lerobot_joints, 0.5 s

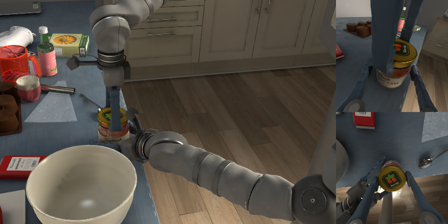R joints 91 0 -119 50 -93 82 -172, 652 -15 103, 1 0 -100, 24 -97 1, 81. L joints 34 23 -55 77 -117 22 -36, 654 -19 29, 58 -71 -39, -77 -63 0, 115. Camera 550 833 694, -4 -83 -56, -100 2 5
{"right_j1.pos": 91.4, "right_j2.pos": 0.3, "right_j3.pos": -119.1, "right_j4.pos": 49.5, "right_j5.pos": -93.0, "right_j6.pos": 82.0, "right_j7.pos": -172.3, "right_grip.pos": 65, "left_j1.pos": 33.9, "left_j2.pos": 22.8, "left_j3.pos": -55.1, "left_j4.pos": 77.5, "left_j5.pos": -116.9, "left_j6.pos": 21.9, "left_j7.pos": -36.3, "left_grip.pos": 92}

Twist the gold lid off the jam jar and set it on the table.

{"right_j1.pos": 93.8, "right_j2.pos": -1.9, "right_j3.pos": -120.6, "right_j4.pos": 50.5, "right_j5.pos": -90.0, "right_j6.pos": 82.1, "right_j7.pos": -157.2, "right_grip.pos": 57, "left_j1.pos": 31.7, "left_j2.pos": 26.4, "left_j3.pos": -53.5, "left_j4.pos": 83.4, "left_j5.pos": -120.6, "left_j6.pos": 23.5, "left_j7.pos": -32.8, "left_grip.pos": 100}
